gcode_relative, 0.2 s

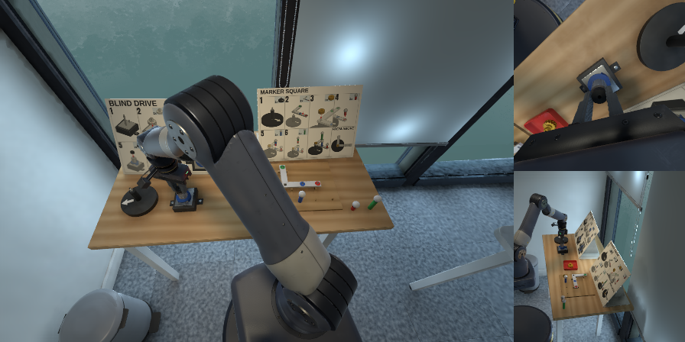R 473 297 99, 1 0 -100, 48 88 0, 26. Head -14 52. Camera 14 136 719, 60 -15 -79, -24 -97 0

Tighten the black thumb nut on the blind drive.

G91 G1 X0.2 Y-0.5 Z0.0 A-0.2 B0.1 C2.1 S19.3
